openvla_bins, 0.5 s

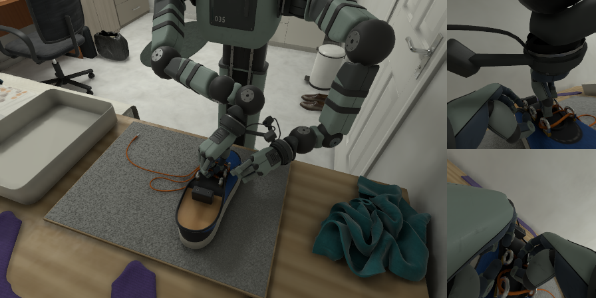R -29 63 629, -18 83 53, -70 27 -66, 0, tips 15 31 91, 16 45 92, 5 37 56, -8 35 50. L 20 56 615, -85 44 29, 26 -13 96, 7, tips 14 -25 91, 15 -53 91, 6 -36 62, -8 -34 55. Base. Camera 582, 3 -71 -71

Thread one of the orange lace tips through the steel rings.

124 120 126 125 103 109 0 128 128 128 128 128 128 128 128 128 128 128 128 128 128 128 128 127 126 24 128 128 128 128 128 128 128 128 128 128 128 128 128 128 128
